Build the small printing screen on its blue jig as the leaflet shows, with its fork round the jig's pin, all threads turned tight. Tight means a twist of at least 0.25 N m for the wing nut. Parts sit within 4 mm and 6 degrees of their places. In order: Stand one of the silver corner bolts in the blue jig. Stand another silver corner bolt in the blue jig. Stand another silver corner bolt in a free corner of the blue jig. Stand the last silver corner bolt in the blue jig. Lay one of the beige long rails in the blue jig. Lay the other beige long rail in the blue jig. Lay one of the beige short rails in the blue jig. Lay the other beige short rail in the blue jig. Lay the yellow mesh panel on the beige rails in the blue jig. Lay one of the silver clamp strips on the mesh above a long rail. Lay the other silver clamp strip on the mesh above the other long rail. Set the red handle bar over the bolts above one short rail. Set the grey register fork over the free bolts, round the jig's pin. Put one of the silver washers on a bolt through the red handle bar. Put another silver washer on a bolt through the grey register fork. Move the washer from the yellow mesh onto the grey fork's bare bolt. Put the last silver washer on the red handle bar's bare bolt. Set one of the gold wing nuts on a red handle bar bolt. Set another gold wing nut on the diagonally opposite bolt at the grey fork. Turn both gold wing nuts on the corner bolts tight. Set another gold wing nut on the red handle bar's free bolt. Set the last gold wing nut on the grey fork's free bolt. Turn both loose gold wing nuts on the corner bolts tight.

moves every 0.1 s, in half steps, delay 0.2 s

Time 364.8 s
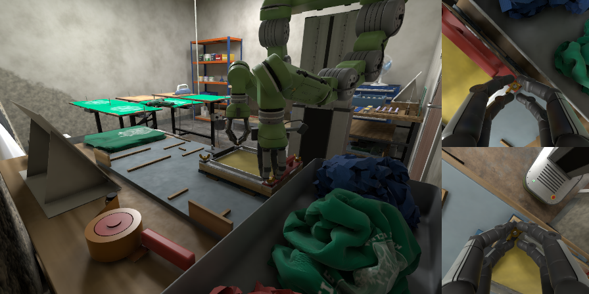C520 R517565458500600500596500471004t518491646i518510647m482509646r482490647e558525520 L533565381507599508482509402002t518509646i518491647m482491647r482509647e589510424

R501490502500472500500e498502496 L503486501497474499500e500490500
R503484501500404500500 L503482501492406493500t500501501m500498500
R503482501500382500500r500501500 L502480504491382491500m500499500
R503486501500380500500 L501484502493380490500
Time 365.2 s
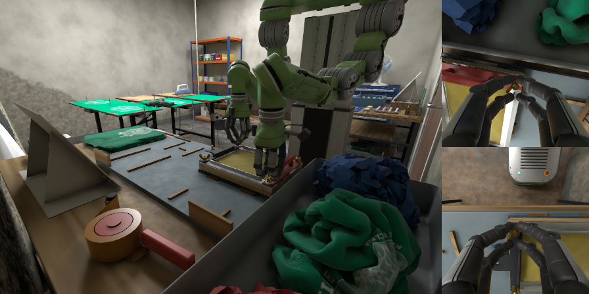C520 R517564458500600500589500454003t518491646i518509647m482509647r482489647e557525520 L533564381507599508463510407002t518508646i518491647m482491647r482509647e590509424

R501492502500380500500 L501492502493382490500m500501500
R501498502500380500500 L503498501493380490500
R503500501498380501500 L503498501491380491500
R503498501498380501500 L503498501491382491500
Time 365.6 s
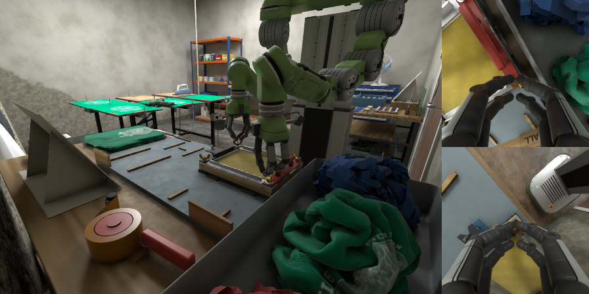C520 R517562458501600500592499540003t518491646i518509647m482509647r482490647e558519520 L533562381507599508549503413003t518509647i518491647m482490647r482509647e589511424

R501498502500380500500 L503500501493382490500
R501498502500380500500e500488500 L501498502493380490500
R501500502498380501500e500500500 L501498502491380491500e496508495
R503500501498382501500e500502500 L501498502491380491500e497500499
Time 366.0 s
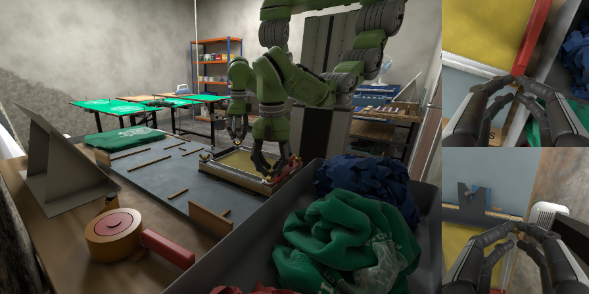C520 R517562458501600500526499597003t518491646i518509647m482509647r482490647e558515521 L534561381507599508598494484003t518509647i518491647m482491647r482509647e588514423

R503496501500380500500e499500498 L503498501491380491500e501496502
R503500501500390500500 L504502500493390490500
R503504501500404500500 L503504501494406492500
R501512502500450500500 L501510502
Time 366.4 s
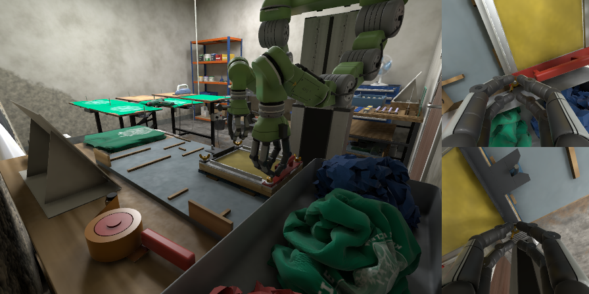C520 R517562458500600500442500582003t518491646i518509647m482509647r482490647e558515521 L533562381507599508574489566003t518509647i518491647m482491647r482509647e588514423

R501518502500516500500 L501518502501516502500
R500516500498570501500 L503518501505570506500
R503508501498602501500e499514498 L503508501507602510500e502508499
R501502502500618500500i500501500 L504504503507616510500t500501500m500499500
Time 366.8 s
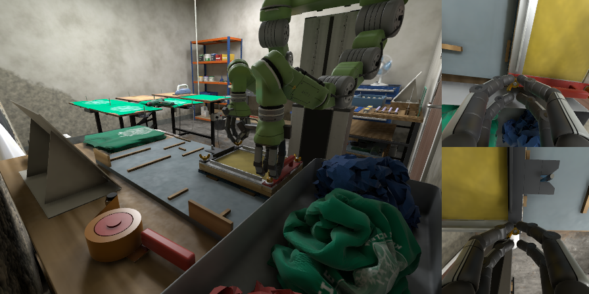C520 R517565458500600500429500571002t518491646i518509647m482509646r482490647e559516521 L533565381507599508562489577003t518509647i518491647m482491646r482509647e588515423

R501500502500622500500 L503502501507620510500
R503500501500620500500i500502500 L503500501509620509500m500499500
R503500501500620500500 L503500501509620509500t500502501
R501500502502622499500 L503500501507620510500t500503501m500499501
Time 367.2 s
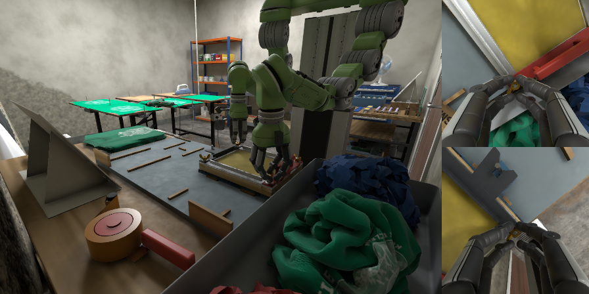C520 R517565458500600500507500600002t518491646i518508646m482509647r482491647e558520521 L533565381507599508600493503002t519508646i518491647m482491646r482509647e589515423

R501500502502622499500i500502501 L503500501507620510500
R503500501500620500500i500502501 L503500501509620509500t499504501
R503500501500620500500e498512496 L503500501509620509500
R501500502500622500500e499498498 L503500501507620510500e502492499
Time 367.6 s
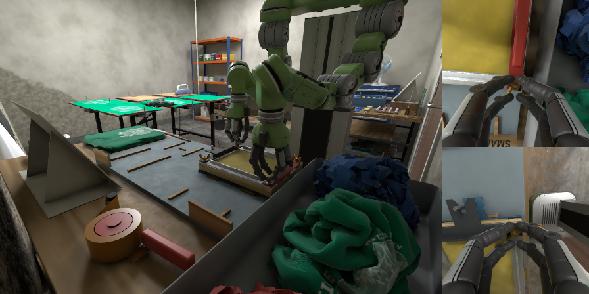C520 R517565458500600500582500557003t518491646i518510646m482509646r482491647e558525520 L533565381507599508565501424001t519508646i518491647m482490647r482509647e589513424

R501500502500622500500i500501500 L503500501507620510500t500504502m500501499
R501502502502620499500i500499500r500499500e498502496 L503498501508622512500e500500500
R503500501502620499500i500499500e498496496 L503498501510620511500e502502499
R503496501500568500500 L503494501504566505500
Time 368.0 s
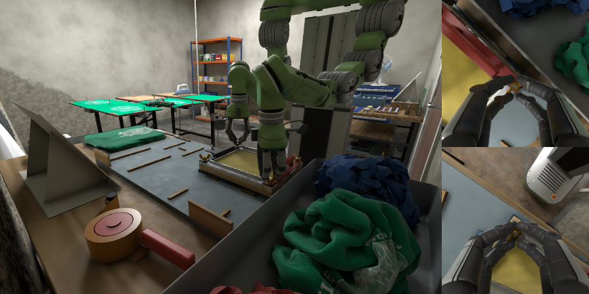C520 R517565458500600499596500471004t518491646i518510647m482509646r482491646e558526520 L533566381507599508482509402004t518511647i518491647m482490647r482509647e590512424

R501490502500474500500 L503486501496474497500
R501484502500404500500r500498501e499490498 L501480502492406493500t500499499e497488499
R503482501500382500500r500499500 L501480502491382491500t500498499
R503486501500380500500 L501486502493380490500t500498499
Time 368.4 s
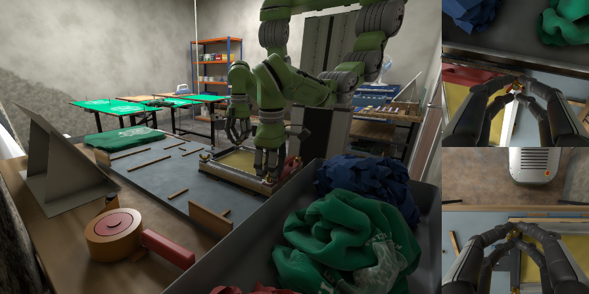C520 R517564458500600500589500454003t518491646i518510647m482509647r482490646e558524520 L534564381507599507464509407006t518512648i518491647m482491646r482509647e589511424

R501494502500380500500r500501500 L503494501494380492500
R500496500500380500500 L502496499491382491500
R502498499500380500500 L503498501493382490500
R503498501498380501500 L501498502493380490500
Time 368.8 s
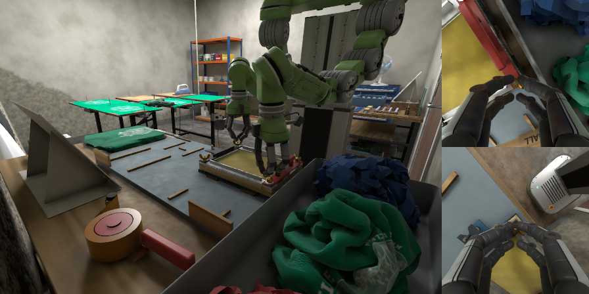C520 R517562458500600500592500540003t518491646i518510647m482509647r482490647e558519520 L534562381507599508550503413004t518510647i518491647m482491646r482509647e589512424

R501498502498380501500 L503500501491380491500
R501498502500380500500e500492500 L501498502491382491500
R503500501500380500500e498500496 L502498504493382490500e496508497
R503500501500380500500e499504498 L503498501493380490500e496498497
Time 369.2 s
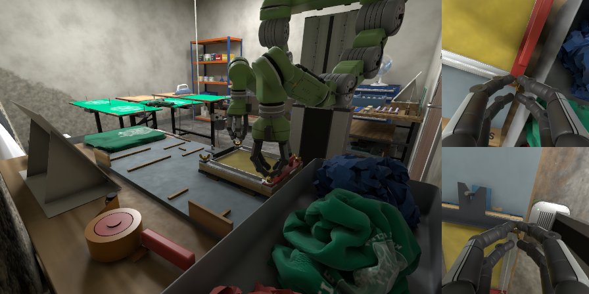C520 R517562458500600500526500596003t518491646i518510647m482509647r482491647e558515521 L533562381507599508598494484004t518510647i518491647m482491646r482509647e588515423

R501498502500380500500 L503496501491380491500
R501502502500390500500e499504498 L504502503491390491500e500502500
R503504501500406500500 L503504501494406492500
R503510501 L503512501
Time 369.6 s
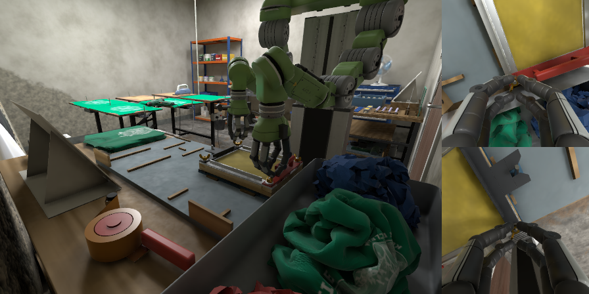C520 R517562458500600500442500581003t518491646i518510647m482509647r482491647e558515521 L533562381507599508574489566004t518510647i518491647m482491646r482509647e588515423

R501518502500514500500 L503518501501514502500
R501516502500570500500e499510498 L501518502504568507500e501512502
R501506502500602500500e498520496 L501508502507602510500
R503502501500616500500r500499500 L503502501507618510500m500499501
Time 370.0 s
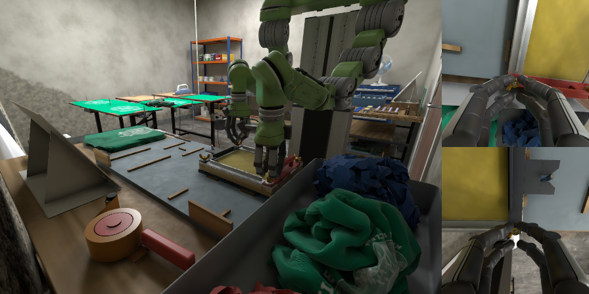C520 R517565458500600500429500571003t518491646i518509647m482509647r482491647e559517521 L533565381507599509562489578003t518509646i518491647m482491646r482509647e589517423

R503500501498620501500 L503500501507620510500t500501501
R503500501500622500500i500501500 L504500503509620509500
R501500502500622500500r500498500 L503500501509620509500
R500500500500620500500 L503500501507620510500t500502501
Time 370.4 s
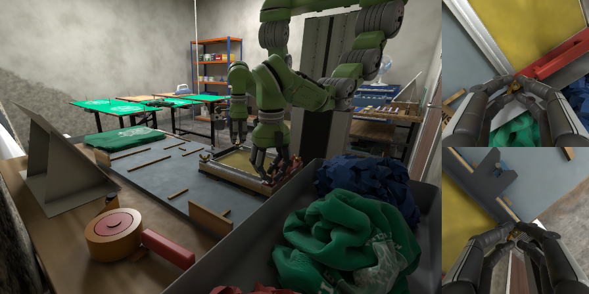C520 R517566458500600500507500600002t518491646i518509646m482509647r482491646e558522521 L533565381507599508600493503002t519508646i518491647m482491647r482509647e589516423

R503500501500620500500r500498501 L503500501507620510500
R503500501502622499500e497502495 L503500501509620509500t500503501e500496500
R500500500502620499500e499494498 L503500501509620509500t500504501
R501500502500594500500 L502500499506594508500
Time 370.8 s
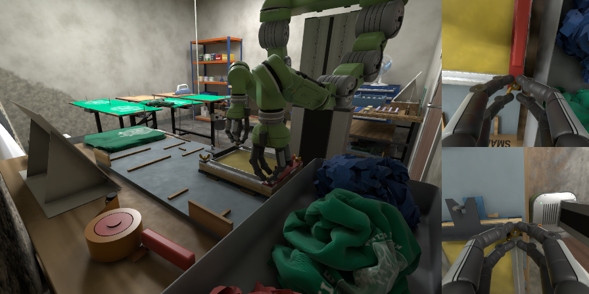C520 R517566458500600499582500557003t518491646i518509646m482509647r482491646e558526520 L533566381507599508565501424001t519508646i518491647m482490647r482509647e589514424

R501500502500548500500 L503500501503546505500
hold
Lt499502501
Rr500497501 Lm500500499
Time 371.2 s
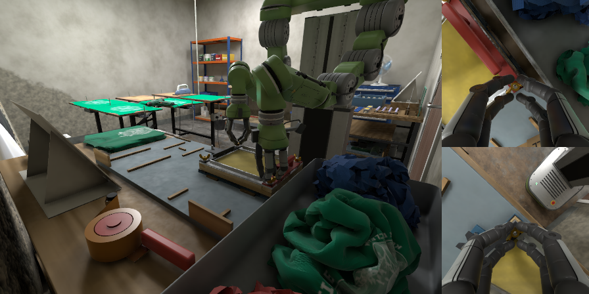C520 R517566458500600500600500506003t518491646i518509646m482509647r482491646e557526520 L533566381507599508517507402004t519510647i518491647m482490647r482509647e589513424

R501500502500526500500e500494500 L503498501501528502500e499502498
R501500502500574500500 L503498501504574505500
R501500502500608500500e499500498 L500498500506608508500e497496499
R501500502500618500500e499496498 L501498502507618510500t500500501e497500499
